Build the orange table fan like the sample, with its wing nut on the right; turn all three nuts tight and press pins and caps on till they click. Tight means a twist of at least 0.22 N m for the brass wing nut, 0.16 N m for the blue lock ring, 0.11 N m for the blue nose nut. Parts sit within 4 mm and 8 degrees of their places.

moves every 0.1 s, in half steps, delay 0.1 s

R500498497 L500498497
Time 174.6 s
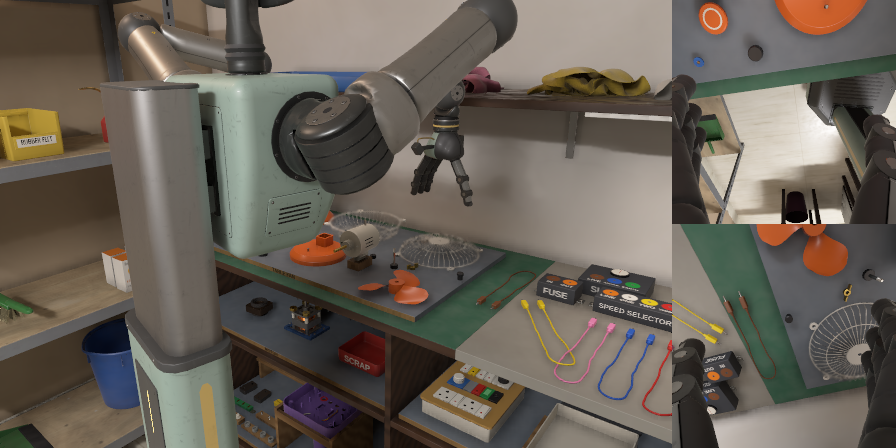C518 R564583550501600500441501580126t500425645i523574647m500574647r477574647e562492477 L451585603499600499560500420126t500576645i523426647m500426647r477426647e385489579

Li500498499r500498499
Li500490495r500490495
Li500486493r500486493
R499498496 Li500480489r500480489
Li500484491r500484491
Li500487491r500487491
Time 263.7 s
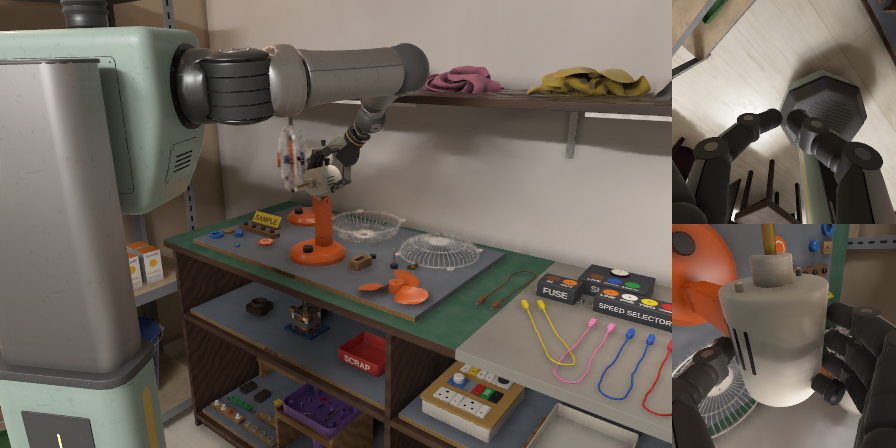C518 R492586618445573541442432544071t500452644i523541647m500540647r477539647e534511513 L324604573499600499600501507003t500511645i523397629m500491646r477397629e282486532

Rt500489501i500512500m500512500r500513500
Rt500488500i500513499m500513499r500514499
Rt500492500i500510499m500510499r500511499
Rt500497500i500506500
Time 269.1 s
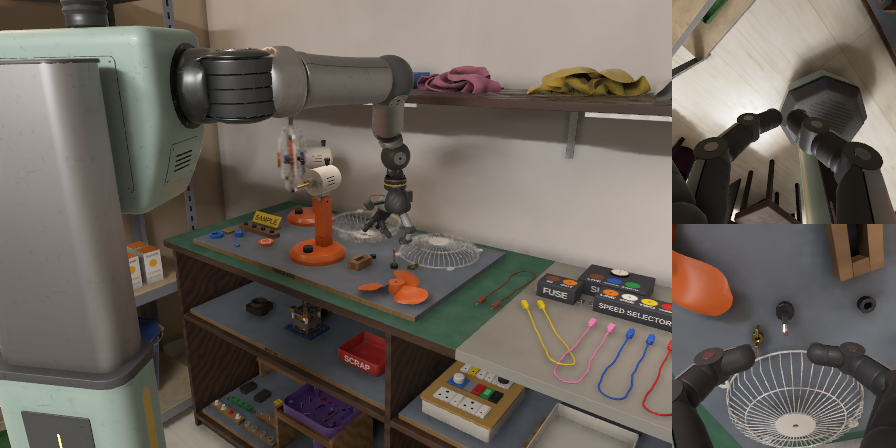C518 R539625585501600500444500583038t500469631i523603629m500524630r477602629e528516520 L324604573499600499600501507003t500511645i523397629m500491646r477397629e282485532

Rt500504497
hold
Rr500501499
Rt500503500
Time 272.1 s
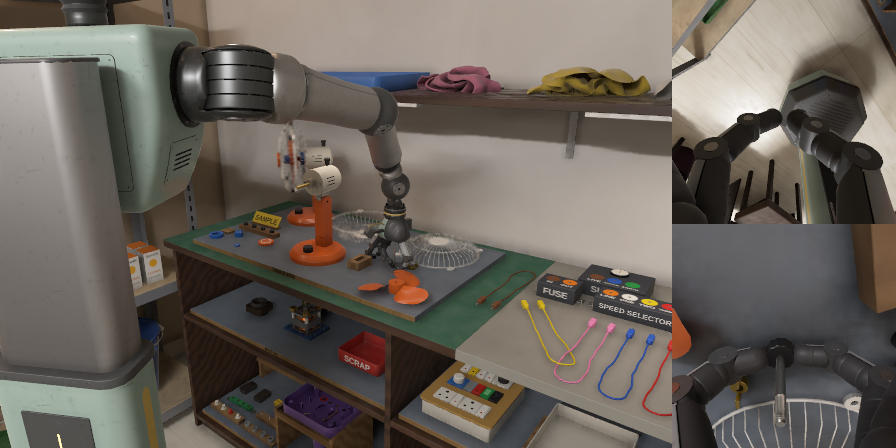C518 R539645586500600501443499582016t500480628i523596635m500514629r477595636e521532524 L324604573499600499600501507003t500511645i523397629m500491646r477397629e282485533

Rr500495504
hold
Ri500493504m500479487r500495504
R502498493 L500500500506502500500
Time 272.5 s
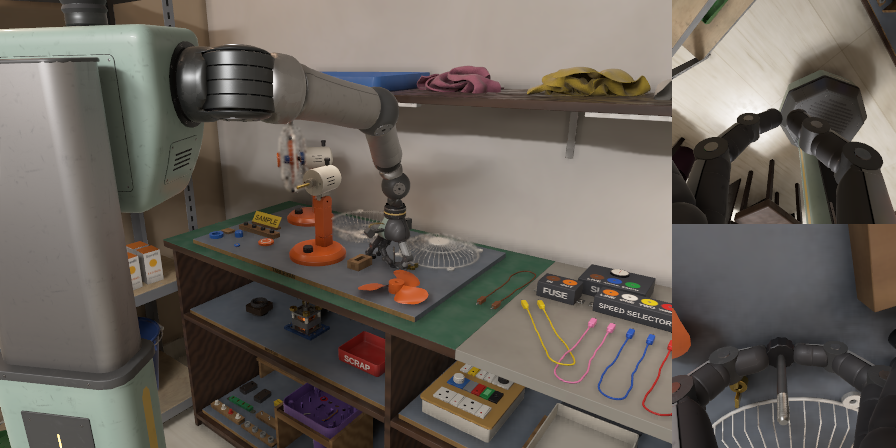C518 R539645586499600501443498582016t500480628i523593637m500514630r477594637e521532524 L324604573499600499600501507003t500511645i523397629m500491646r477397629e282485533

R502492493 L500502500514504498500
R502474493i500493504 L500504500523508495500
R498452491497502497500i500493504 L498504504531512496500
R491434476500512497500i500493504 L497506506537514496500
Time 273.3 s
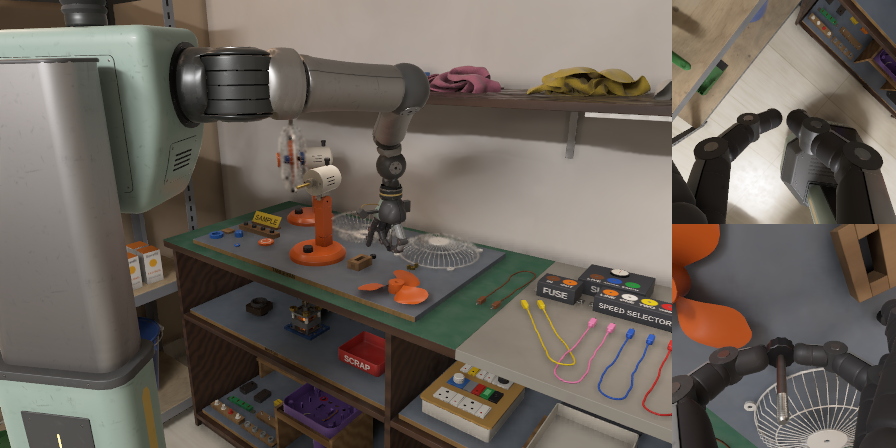C518 R535628576501600503459498591016t500480628i523579645m500514630r477587641e534520512 L324607576507593536600496491003t500511645i523397629m500491646r477397629e266503511

R473460435501536501500 L501508504527508500500e503458492
R467452419504542502500e542478418 L500510506534510499500e507460499
R460442403506548503500e541478406 L497508503533510500500e502482496
R458436398506550503500e534484404 L496504498527506500500e496504493
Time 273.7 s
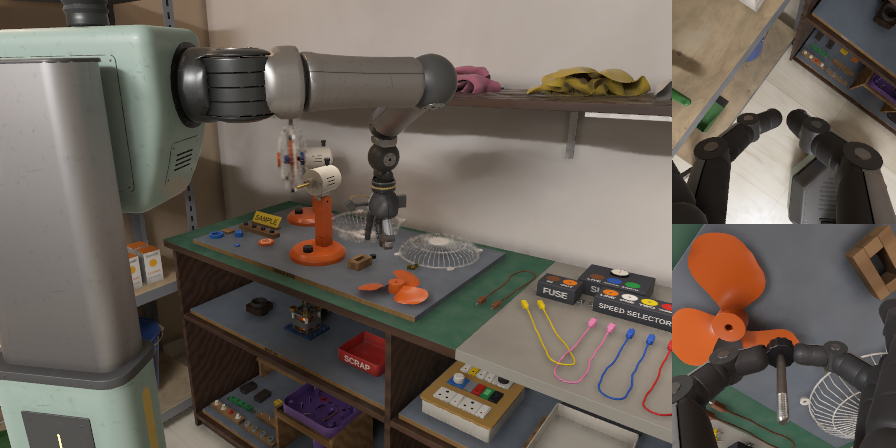C518 R527617558501600506491494599016t500480628i523579645m500514630r477587641e546515490 L324608578511582557599499483003t500511645i523397629m500491646r477397629e266497508

R462446411504546502500e523490419 L497502500518504499500
R469460433503536503500 L499500501
R481476461500522503500
R492490483
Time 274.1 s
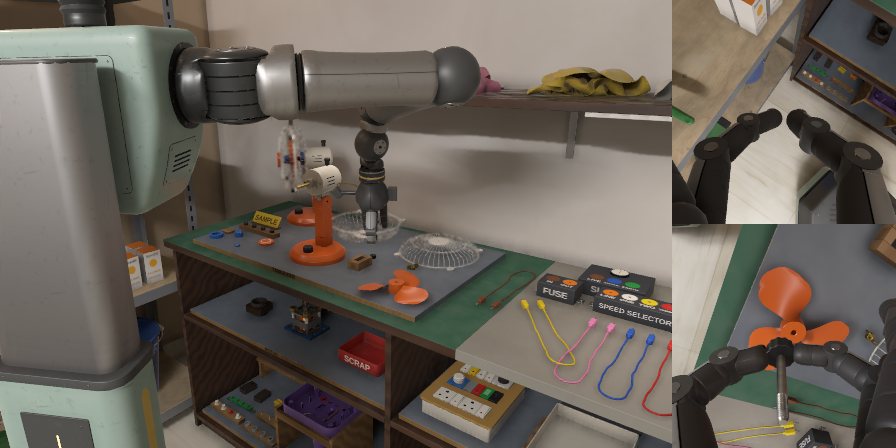C518 R521608543502600509518491598016t500480628i523579645m500514630r477587641e549513475 L324608578512577563598500481003t500511645i523397629m500491646r477397629e266498508

hold
hold
L499498496
B503498504
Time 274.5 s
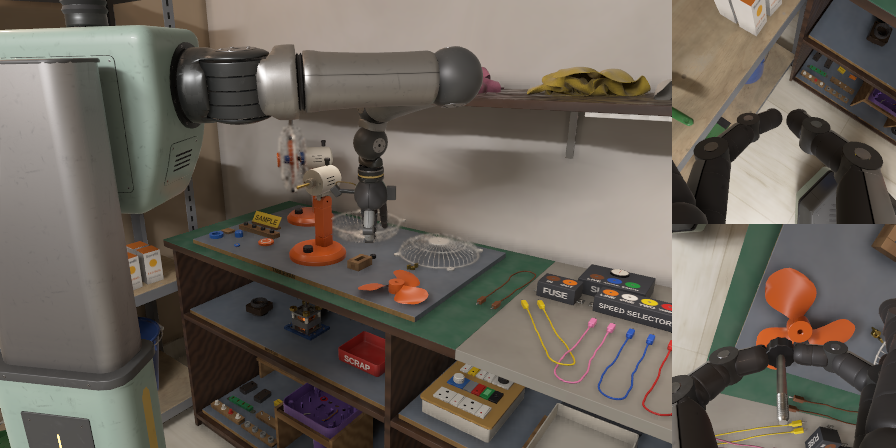C518 R520608543502600508518492598016t500480628i523579645m500514630r477587641e550513475 L324609579512577563598500481003t500511645i523397629m500491646r477397629e266498508

B512491515
B525483531
B537476544
B545471552
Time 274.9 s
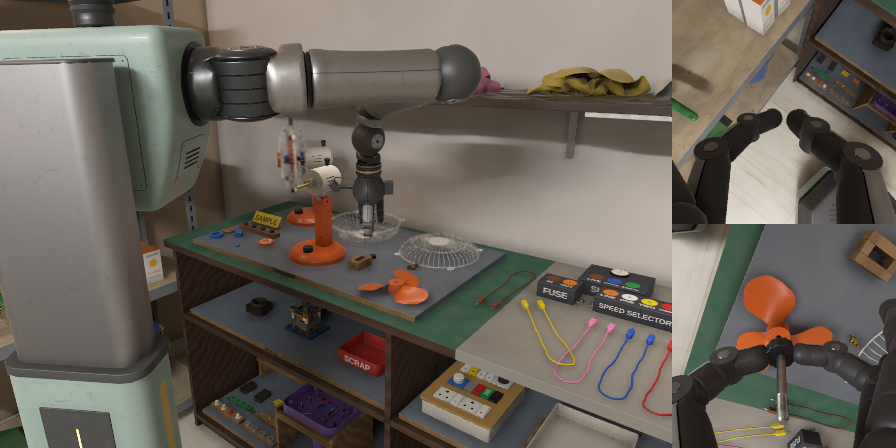C518 R520607559501600509510491599016t500480628i523579645m500514630r477587641e555513496 L321608579507577564599500489003t500511645i523397629m500491646r477397629e270498504

B547470554
B545472552
B537477544
Rt500512494m500479486 B524484530
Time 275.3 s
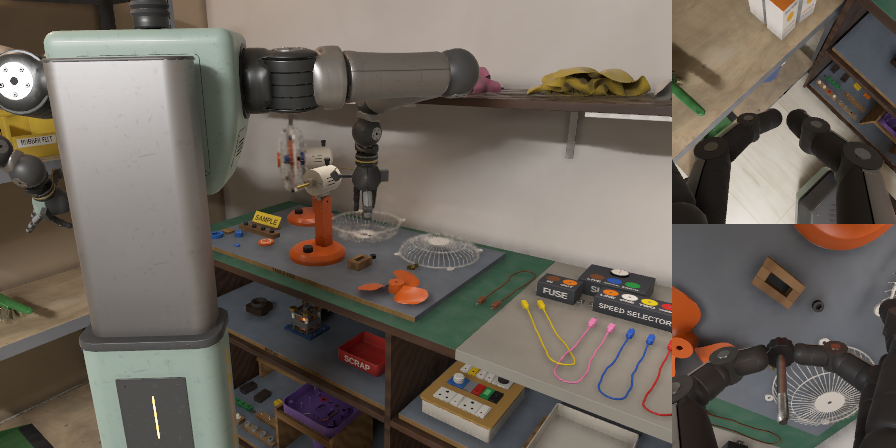C518 R519609592499600508496492600016t500480628i523579645m500514630r477587641e561513527 L320609584498577563600500503003t500511645i523397629m500491646r477397629e277498501

B511493515
R496492490503500500500
hold
hold
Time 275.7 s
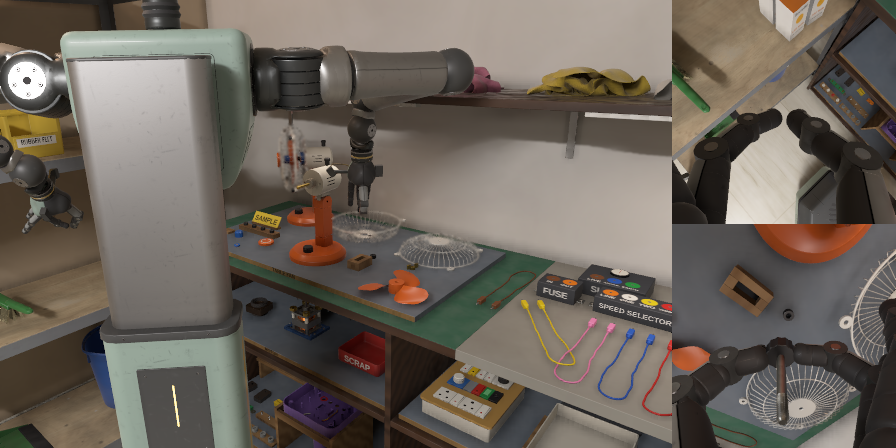C518 R517608598499600509492491599016t500480628i523579645m500514630r477587641e563513540 L317608583495577564600500507003t500511645i523397629m500491646r477397629e280497500

hold
hold
hold
hold
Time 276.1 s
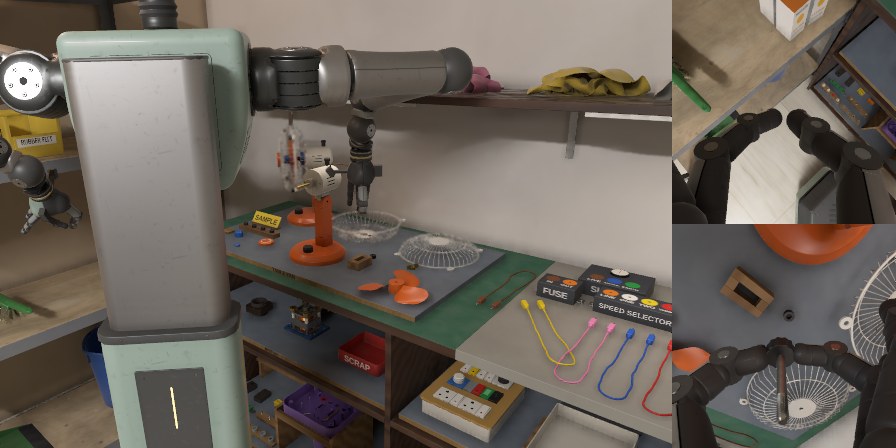C518 R517608599499600509492491599016t500480628i523579645m500514630r477587641e562513541 L317609584495577564600500507003t500511645i523397629m500491646r477397629e279498500

hold
hold
R492504488505494506500 L511498501498492489500t500501500m500499500
R483514478513488515500 L525496504494484473500t500504500m500495500
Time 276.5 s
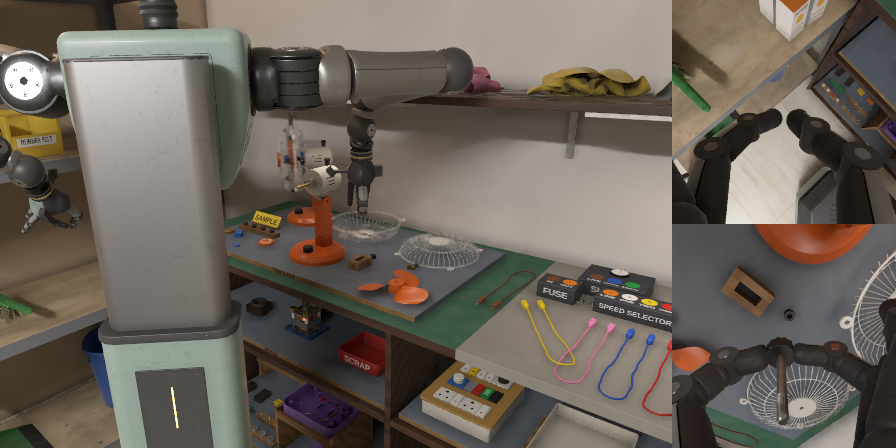C518 R516608598497599510491490599016t500480628i523579645m500514630r477587641e563514539 L318609583496578563600497509003t500511645i523397629m500491646r477397629e279498500

R473522465520484522500 L542494505489474458500t500508500m500492500
R467526455527480527500 L555492504485466448500t500511500m500489500
R463528450533476530500 L558494504481462444500t500512500m500488500
R461526452534476531500 L556494505477462445500t500510500
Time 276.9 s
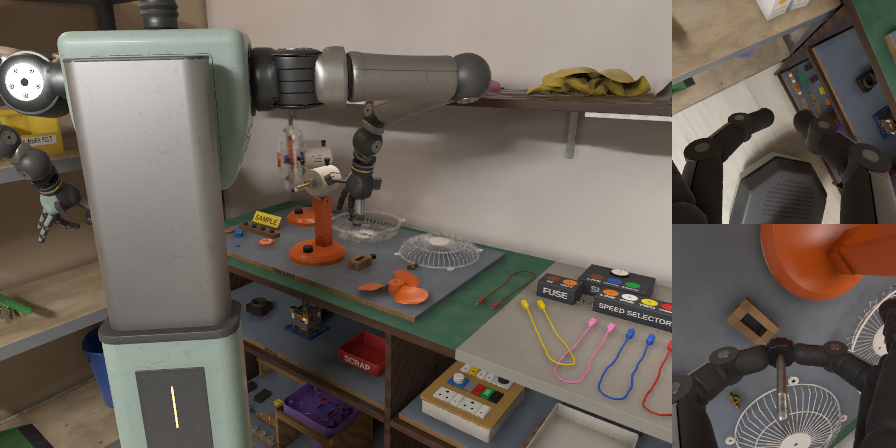C518 R510613592481595524482473595016t500480628i523579645m500514630r477587641e568516525 L328608584509582557590470530018t500519645i523397629m500483646r477397629e279501499

R460528453535478530500 L558494507473462446500m500494500
R458528454536480527500 L558494507471460448500
R451530453533482524500 L556496508468458450500
R443530452529484520500 L558496507465460453500
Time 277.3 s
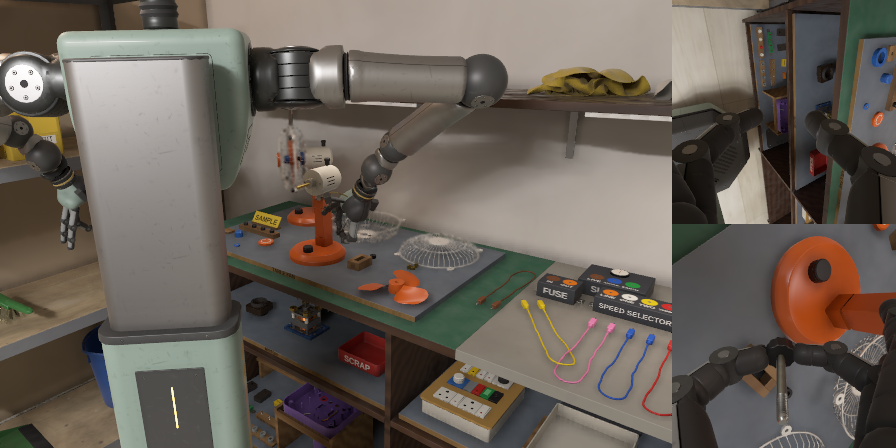C518 R500619582457581541476446581016t500480628i523579645m500514630r477587641e570517506 L341607586527585545560449562033t500526645i523397629m500475646r477397629e278517497

R427532450523490514500e501512545 L558496507462460456500
R416534450517494509500 L559496508461460457500
R413524458514494509500t500512495m500478485 L559496508458460460500
R415508472518492511500e485552560 L559496505455460463500
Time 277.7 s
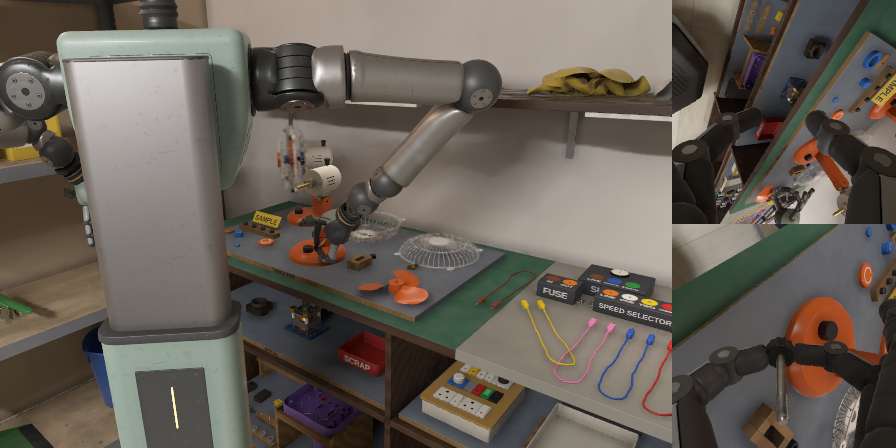C518 R481626572447569549476432569016t500480628i523579645m500513630r477587641e569522517 L355606588545584530515460590034t500527645i523397629m500475646r477397629e284546504

R427488491523490514500e487550542 L561496504452462465500e529546558
R439472510530490518500 L559496505451462467500e520520560
R449456527537488520500 L558494507448462469500e516502564
R457448536540488520500 L558496507447464472500e514496560
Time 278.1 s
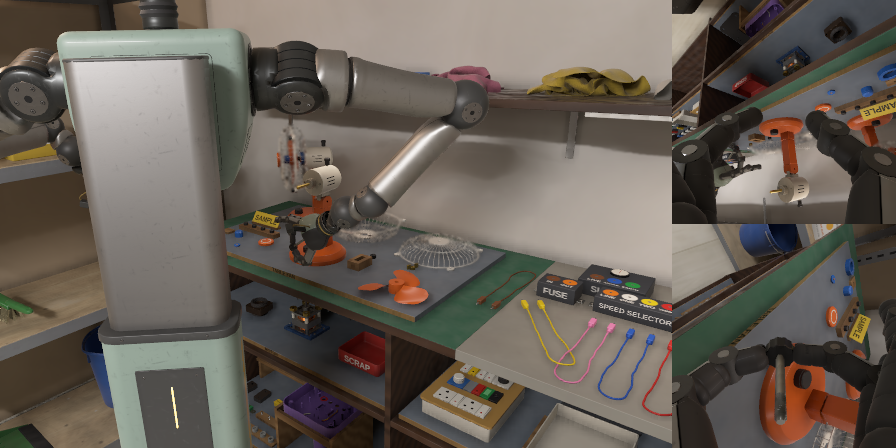C518 R467621574435550557480416551016t500480629i523579645m500513630r477587641e566531524 L368605589559579514482496598034t500527645i523397629m500475646r477397629e289551516

R459444541543488523500 L559496508445466475500e517496560
R460444542544490522500 L558496507442466478500e521502559
R459444541546492520500 L559496505440468479500e526506558
R460446539543494520500 L559496505440468482500e533514557
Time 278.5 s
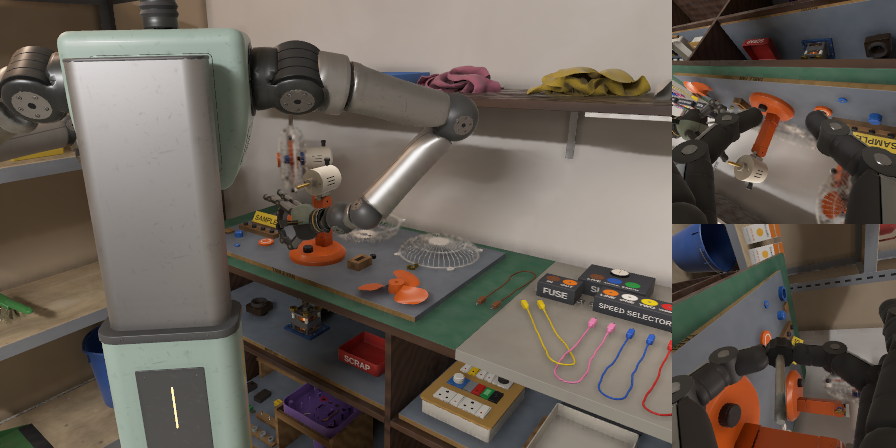C518 R458608584425520563491402520016t500480629i523579645m500513630r477587641e562539531 L382605591571571498461541582034t500527645i523397629m500475646r477397629e294552529

R466456531535496517500 L558496507438470486500e536512557
R476468522524498511500 L559496505437474487500e537506558
R488482511514500506500 L561496507434474490500e540504561
L561496507434476493500e543502561
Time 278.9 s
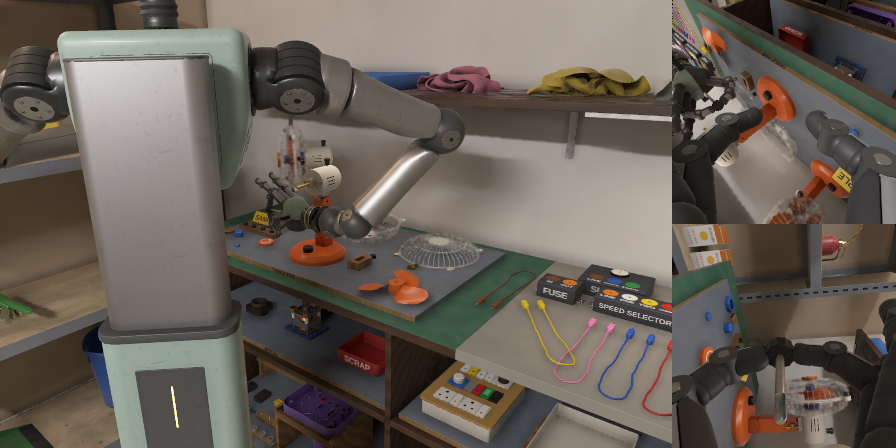C518 R453601589423501564500400501016t500480629i523579645m500513630r477587641e559544536 L393604592578560484454573550034t500527645i523397629m500475646r477397629e299553538

L562496506434480496500e547500560
R500498497 L562496506432480497500e551498562
L559498505431482501500e555494561
L559498505429486502500e561492561
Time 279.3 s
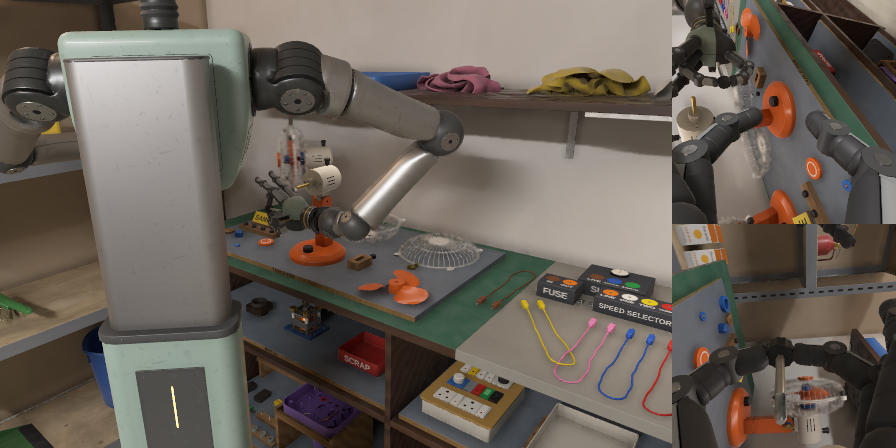C518 R453601589423500564500400500016t500480629i523579645m500513630r477587641e558545536 L408603594583545467451587494034t500527645i523397629m500475646r477397629e312553554

L559496505430488504500e565492562
L561496507430492507500e577492557
L561496507433494510500e584488559
L561498504433496513500e588482558
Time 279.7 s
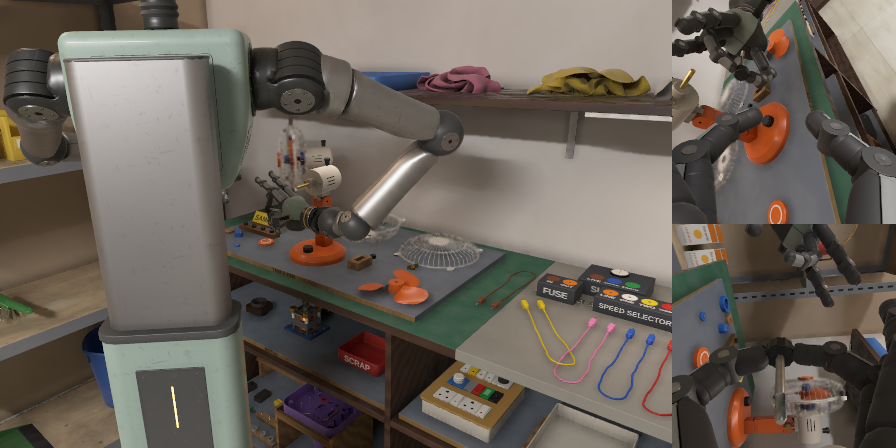C518 R453601589423500564500400500016t500480629i523579645m500513630r477587641e558545536 L421602595584528453449569448034t500527645i523397629m500475646r477397629e328551566

L561498504431500514500e607476554
L561498504430502515500e625476554
L561498504431504517500e641480542
L558496507435506518500e642486528
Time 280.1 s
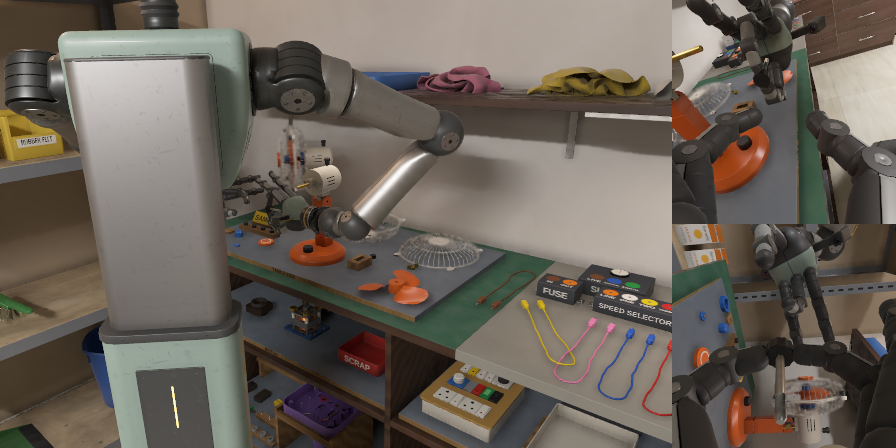C518 R453601589423500564500400500016t500480629i523579645m500513630r477587641e558545536 L433602596582512443443533425034t500527645i523397629m500475646r477397629e346547575

L546494506448508515500e616498508
R497498497 L531494501466506510500e581508497
L513498496481504506500e541510495
Le516506496
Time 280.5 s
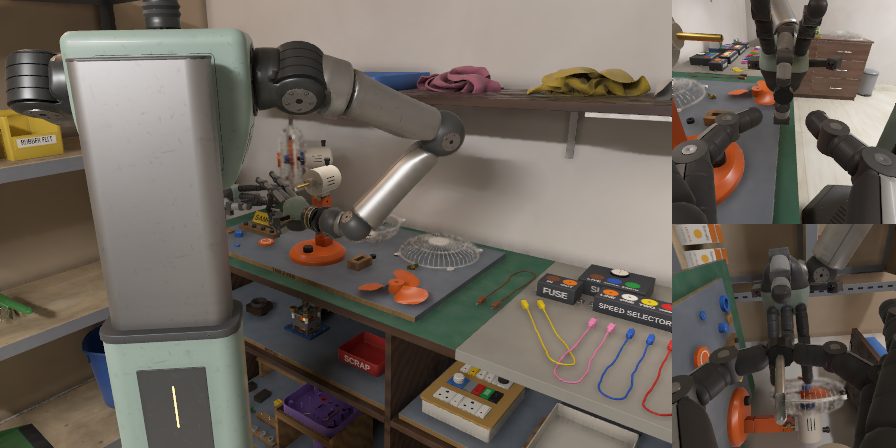C518 R453601589423500564500400500016t500480629i523579645m500513630r477587641e558546536 L442601598577500437437500423034t500527645i523397629m500475646r477397629e371547577

L497498497
hold
hold
hold
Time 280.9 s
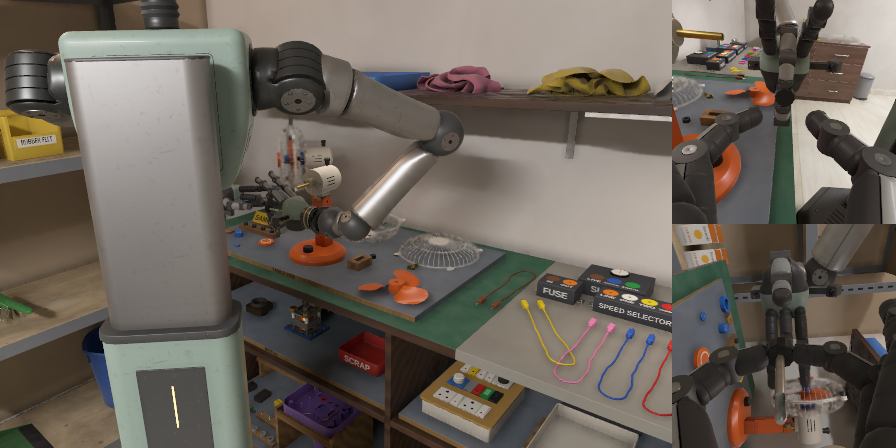C518 R453601589423500564500400500016t500480629i523579645m500513630r477587641e558546536 L442601598577500437437499423034t500527645i523397629m500475646r477397629e371547577

L497498494
L495498494
hold
hold
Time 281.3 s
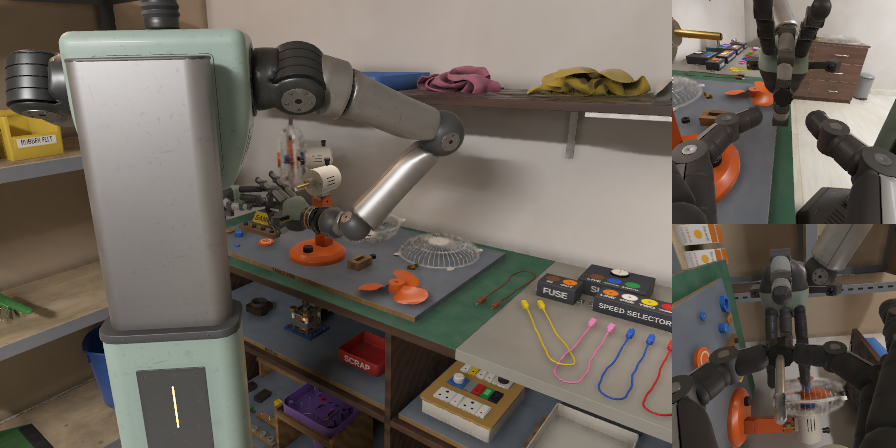C518 R453601589423500564500400500016t500480629i523579645m500513630r477587641e558546536 L442601597577500437437499423034t500527645i523397629m500475646r477397629e371547577

hold
L508500490499498499500
L516500482
L527500476499496499500
L531500472500496497500
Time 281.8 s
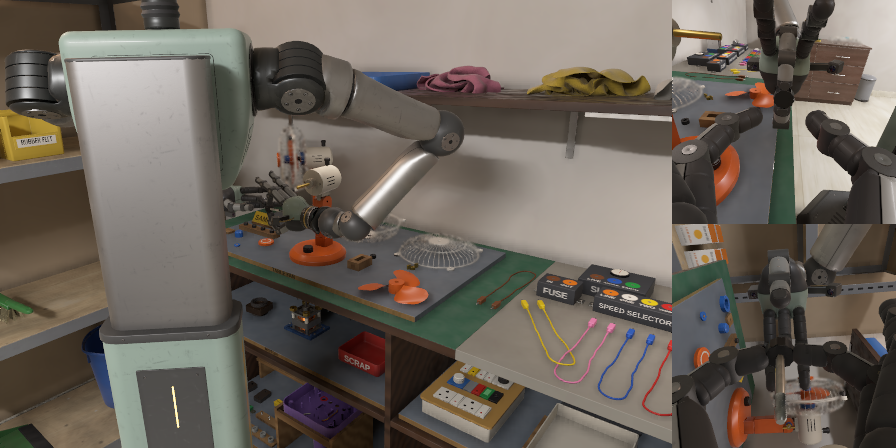C518 R453601589423500564500400500016t500480629i523579645m500513630r477587641e558546536 L444602596578499437437499422034t500527645i523397629m500475646r477397629e371548577

L530502473500496497500
L521500481
L512498486
L508496490
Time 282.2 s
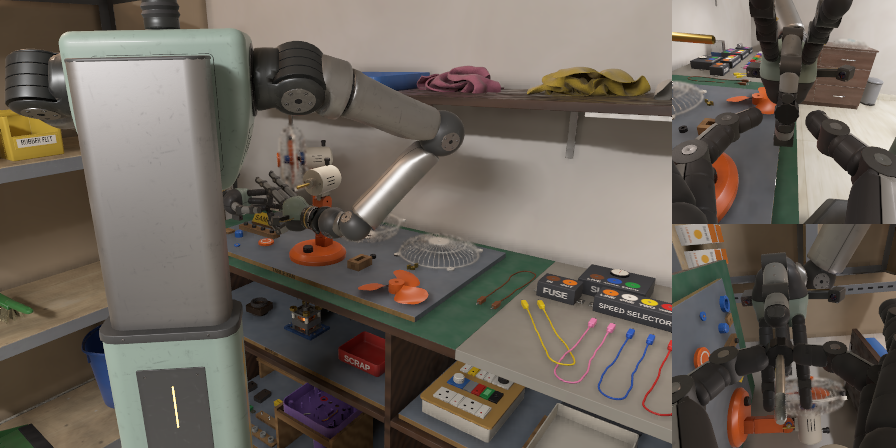C518 R453601589423500564500400500016t500480629i523579645m500513630r477587641e558546536 L450602591580498440440500420034t500527645i523397629m500475646r477397629e372551575

hold
hold
Lt500498500m500501500
Lt500494500m500505500
Lt500491500m500508500
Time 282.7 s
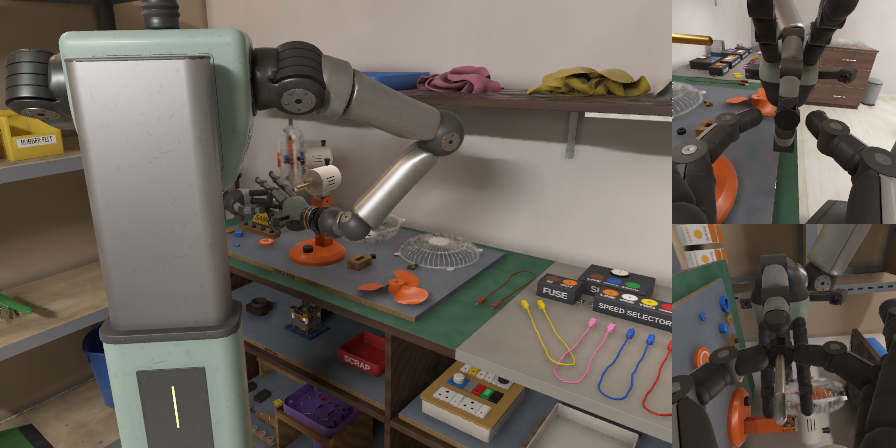C518 R453601589423500564500400500016t500480629i523579645m500513630r477587641e558546536 L451602591580498440440500420033t500526645i523397629m500475646r477397629e372551575

Lt500489500m500511500
Lt500496500m500503500
Lt500494497i500502502m500507497r500502502
Lt500487494i500506505m500517492r500506505
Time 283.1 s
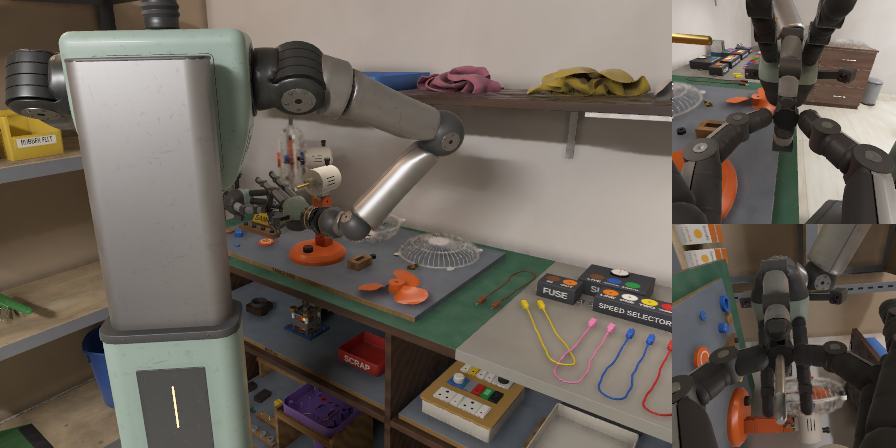C518 R453601589423500564500400500016t500480629i523579645m500513630r477587641e558545536 L451602591580498440440500420019t500520646i523398629m500483647r477398629e372551575

Lt500479490m500528485
Lt500479490i500506505m500528485r500506505
Lt500477490i500506505m500529485r500506505
Li500506505r500506505
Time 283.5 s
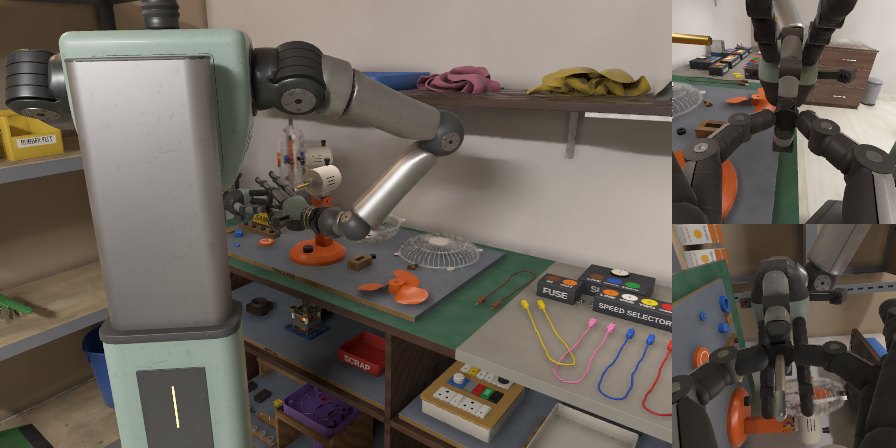C518 R453601589423500564500400500016t500480629i523579645m500513630r477587641e558546536 L451602591580498440440500420015t500518644i523403634m500486645r477403634e372551575

Li500507505r500507505
hold
Rt500509496m500483489r500501499
Rt500503499m500494497 Li500503502m500528484r500503502
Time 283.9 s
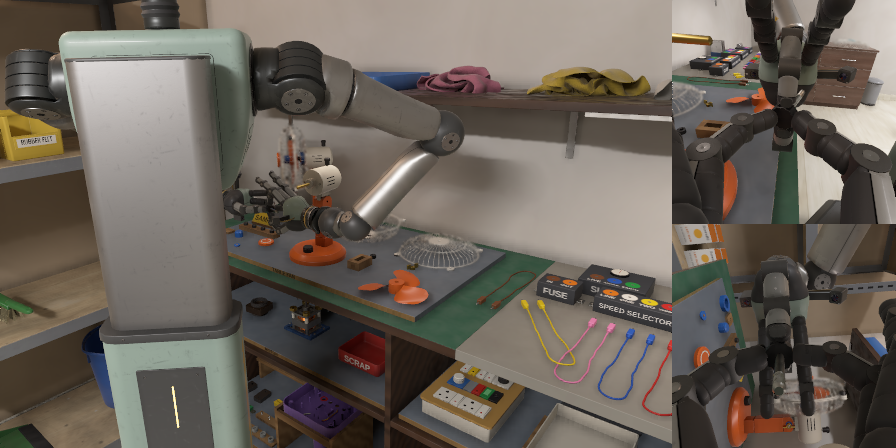C518 R454601589423500564500400500015t500480629i523579645m500513630r477587641e558545536 L451602591580498440440500420010t500515643i523411640m500487645r477411640e372551575

Rt500499500m500500501r500501500 Li500504502r500504502
Rm500501500r500502499
Rt500499500
Rm500501499 Lt500484493i500503502m500530482r500503502
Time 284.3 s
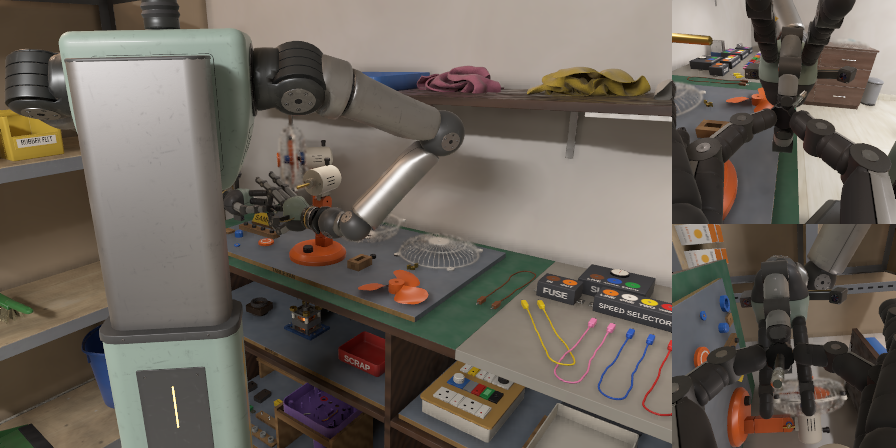C518 R453601589423500564500400500019t500478629i523579645m500515631r477587642e558545536 L451602591580498440440500420009t500513643i523415642m500486646r477415642e372551575

Rt500497499m500502499 L499498496i500504502m500531481r500504502
Rt500493500i500508496m500509499r500505497
Rt500489500i500514492m500513500r500507495
Rt500492500i500514492m500510500r500511491
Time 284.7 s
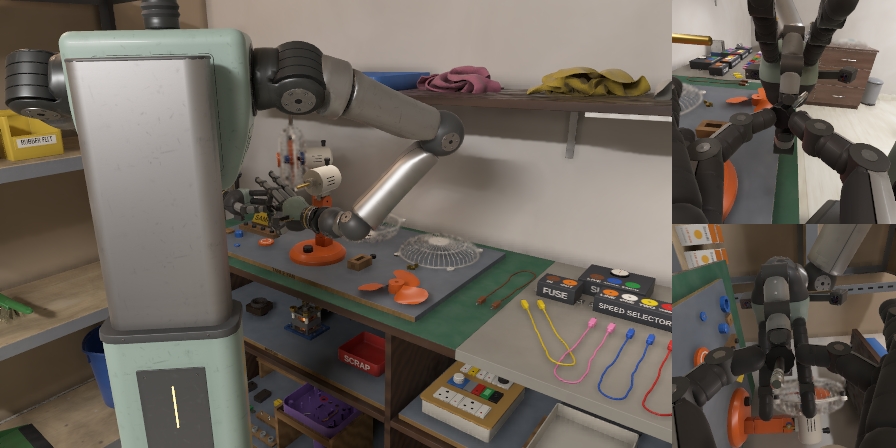C518 R453601589423500564500400500023t500476629i523580645m500517630r477588641e558546536 L451602591580498440440500420009t500513643i523418644m500486646r477418644e372551575

Rt500497500i500512492m500506501r500509493 Lt500485494i500502501r500502501
Rt500501500i500510492
Ri500508493
Ri500507494
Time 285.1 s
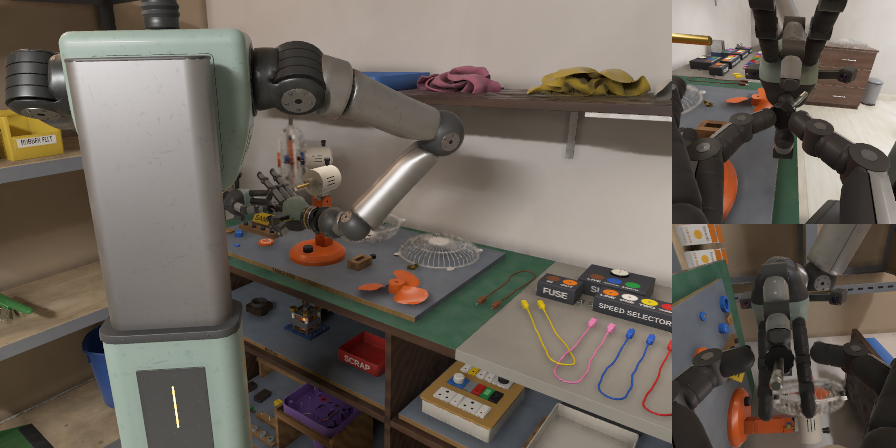C518 R453601589423500564500400500040t500469628i523595635m500527631r477595636e558546536 L451602591580498440440500420009t500513643i523420645m500486646r477420645e372551575

Ri500505496r500504497
hold
Rr500504497
Rr500504496
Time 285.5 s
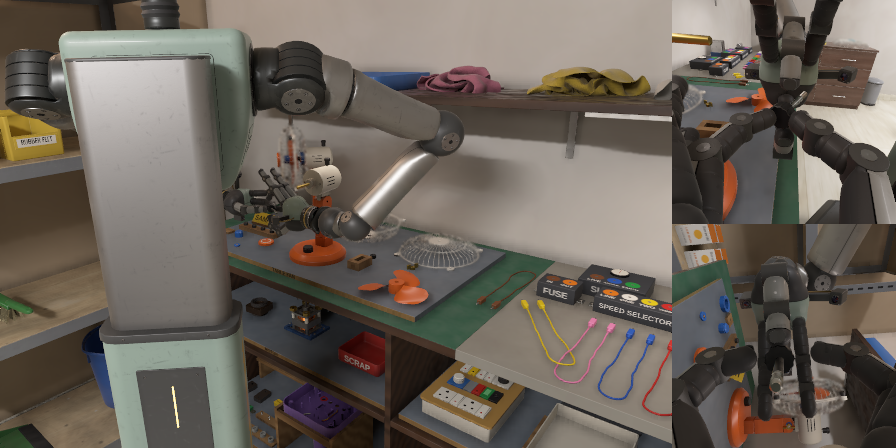C518 R453601589423500564500400500039t500471629i523603629m500527631r477598633e558546536 L451602591580498440440500420009t500513643i523421645m500486646r477421645e372551575

Rr500504496
Lt500485493m500532480
hold
hold
R497498500
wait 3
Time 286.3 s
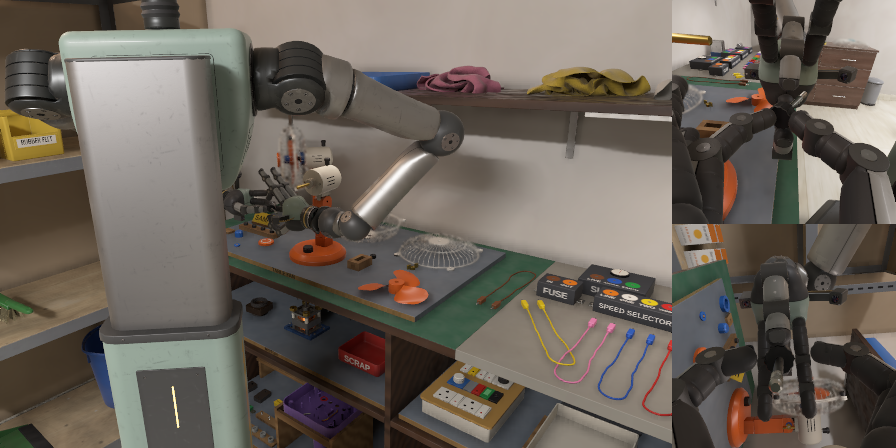C518 R453601590423500564500400500039t500471629i523603629m500527631r477598633e558546536 L451602591580498440440500420009t500513643i523421645m500486646r477421645e372551575

R499500499
R499502499 Lt500486494
R499502499
R499500499
R499500499
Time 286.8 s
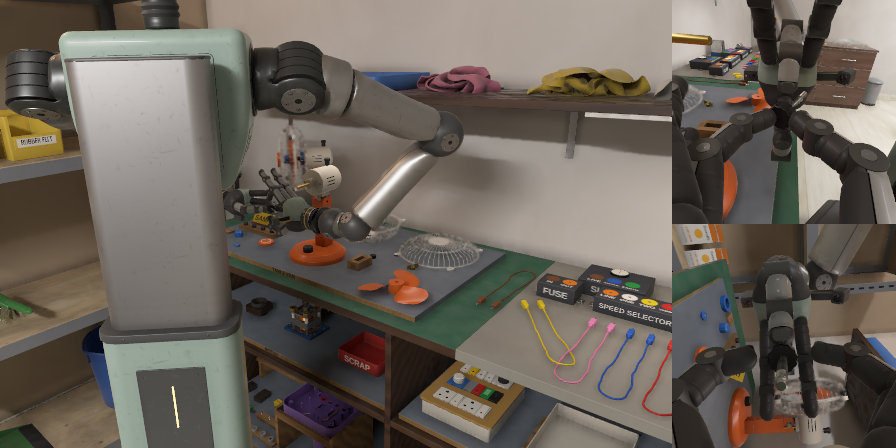C518 R453602590423500564500400500039t500471629i523603629m500527631r477598633e558546536 L451602591580498440440500420009t500513643i523421645m500486646r477421645e372551575

Rt500502500m500498500
Rt500506500m500495500 Lm500533479
Rt500509500m500491500
Rt500511500m500489500
Rt500510500m500488500
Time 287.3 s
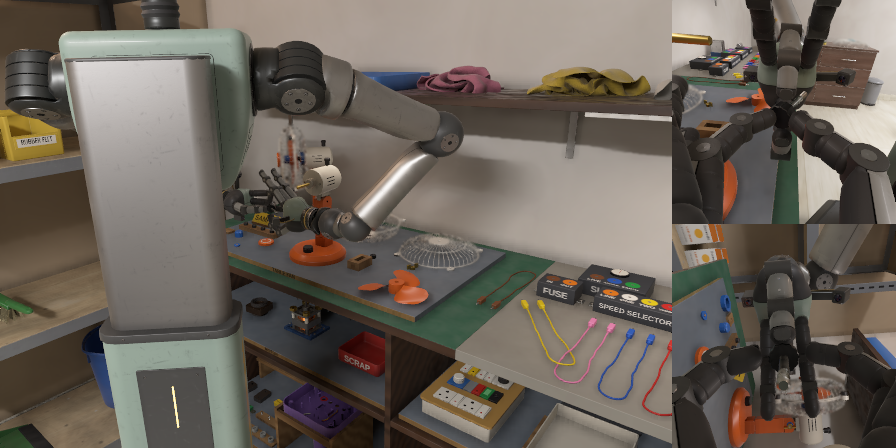C518 R453602590423500564500400500028t500476629i523603629m500522631r477598633e558546536 L451602591580498440440500420009t500513643i523421645m500486646r477421645e372551575

Rt500508500m500495500
Rt500498500m500499499
Rt500499497i500497502m500491494r500503497
Rt500504494i500494505m500482489r500500499
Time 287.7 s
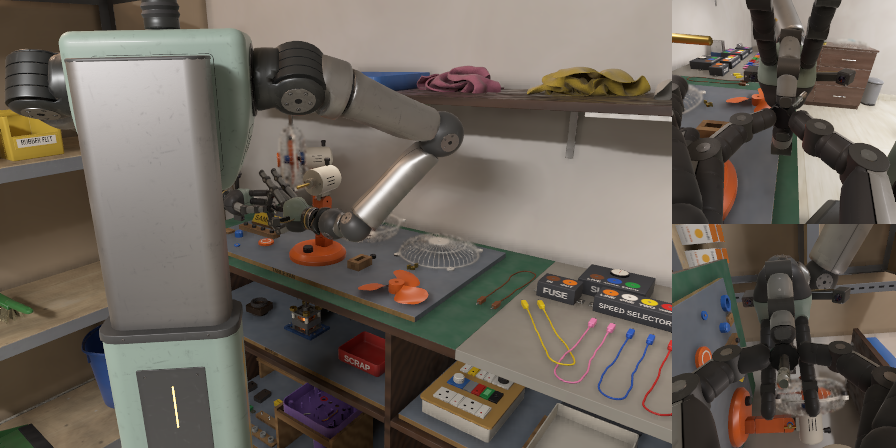C518 R453602590423500564500400500019t500480630i523602630m500517631r477598633e558546536 L451602591580498440440500420009t500513643i523421645m500486646r477421645e372551575

Rt500510492i500494505m500478486r500497502
Ri500494505m500482489r500495503
R500500497t500513494i500494505m500480489r500496503
Ri500493505r500498501
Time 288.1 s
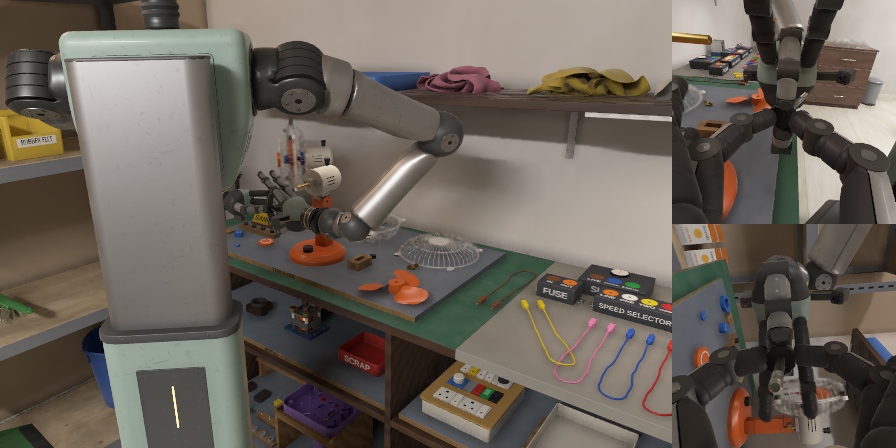C518 R453601590423500564500400500015t500480627i523595635m500514629r477589640e558546537 L451602591580498440440500420010t500513643i523421645m500486646r477421645e372551575

Ri500493504
Ri500493504m500479488r500501499
Ri500493504 Lt500490496m500526485
Ri500493504r500503498 Lt500497499m500510496
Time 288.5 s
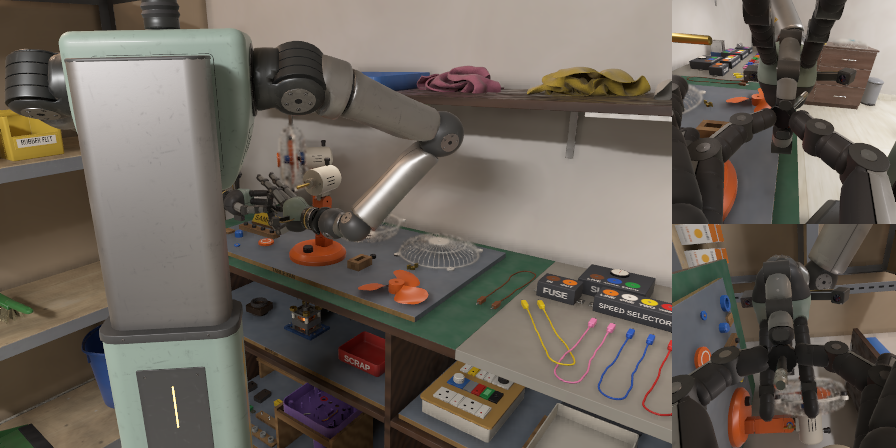C518 R453601590423500564500400500015t500481628i523588640m500514630r477585642e558546536 L451602591580498440440500420010t500513643i523421645m500486646r477421645e372551575

Ri500493504 Lt500501500m500499500
hold
Rt500511494i500496502 Lt500501500m500499500
Lt500501500m500499500
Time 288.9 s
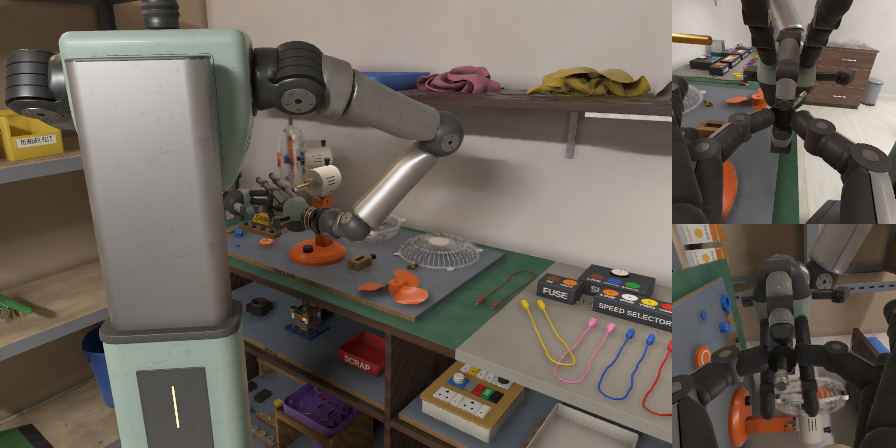C518 R454602590423500564500400500015t500481628i523581644m500514630r477585642e558546536 L451602591580498440440500420012t500515643i523421645m500485646r477421645e372551575

Lt500503500m500497500
Lt500509500i500492496m500493500r500492496
Lt500510501i500486492m500492500r500486492
Lt500509501i500486492m500493500r500486492
Li500489492r500489492
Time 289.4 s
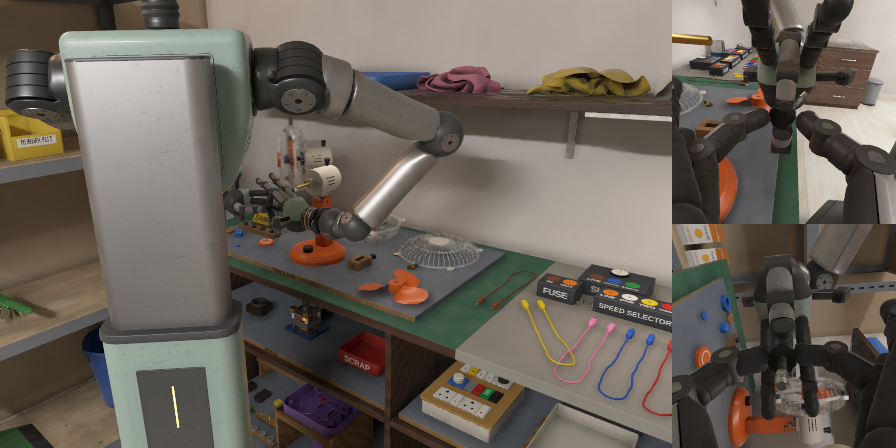C518 R453602590423500564500400500015t500481628i523579645m500514630r477585642e558546536 L451602591580498440440500420026t500522644i523412640m500478646r477412640e372551575

Li500491493r500491493
Li500495496r500495496
hold
Li500496496r500496496
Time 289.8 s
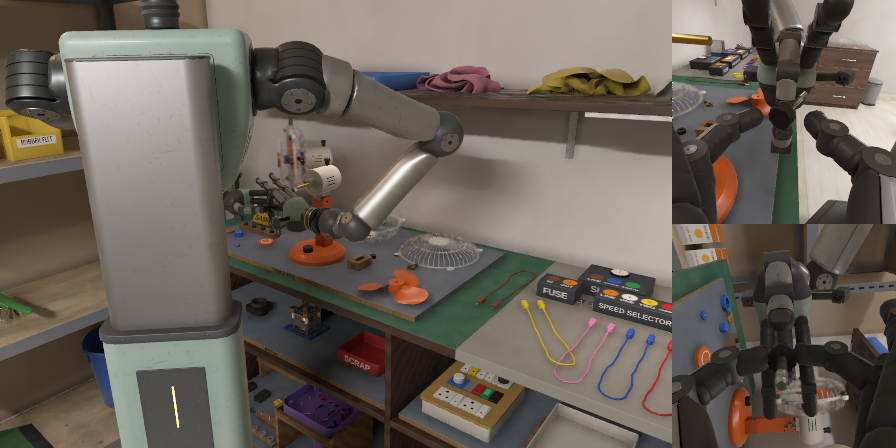C518 R453602590423500564500400500015t500481628i523579645m500514630r477585642e558546536 L451602591580498440440500420033t500526644i523403634m500476646r477403634e372551575

Li500496496r500496496
Li500496496r500496496
R499498499500498500500 Li500493494r500493494
R499498499500496500500 L499498496500502500500
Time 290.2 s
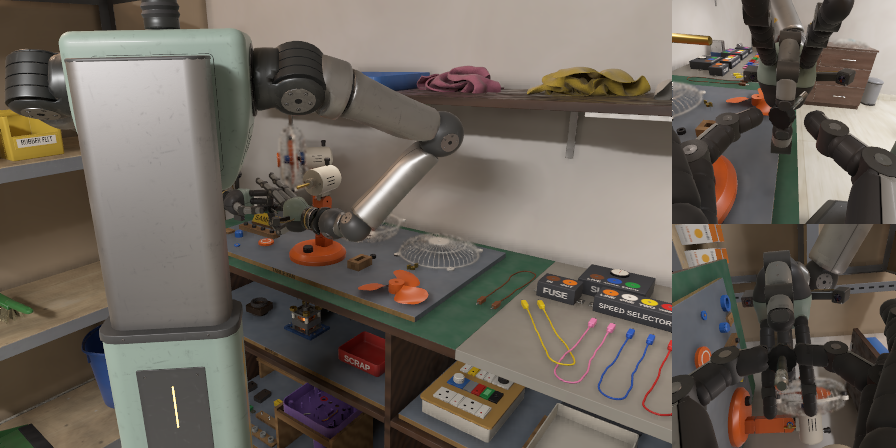C518 R453601590423500564500400500015t500481628i523579645m500514630r477585642e558546536 L451602591580498440440500420033t500526644i523402633m500475646r477402633e372551575

R497498497500492500500 L500498497499506499500
R497498497501488499500 L501500499499510499500i500498498r500498498
R500498497501484499500i500499500m500478486 L503500500500514500500
R501500499500482500500 L503500500501516499500
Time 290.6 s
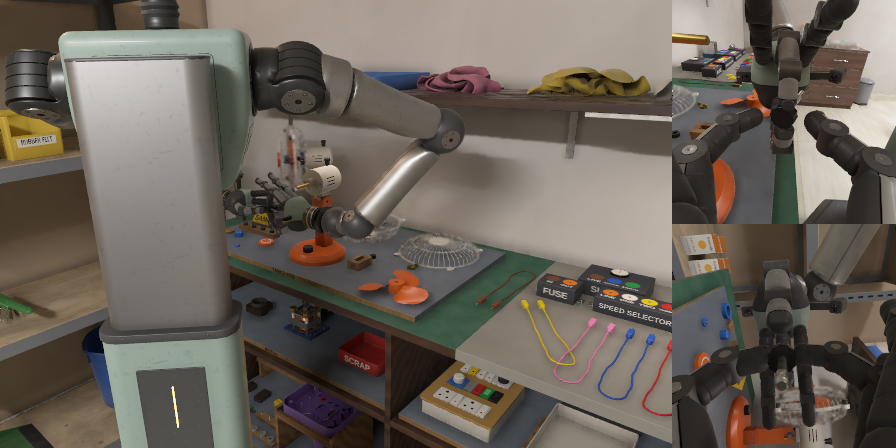C518 R453601590418500557500400500015t500481628i523579645m500514630r477585642e559543537 L452603591575497434434500425033t500526644i523397629m500475646r477397629e377549575

R499498499500482500500 L501498499500516497500
R496498498500482500500 L501498499499516499500
R497498497500482500500 L500498497499516499500e537514485
R500498497500486500500 L500498497500512497500
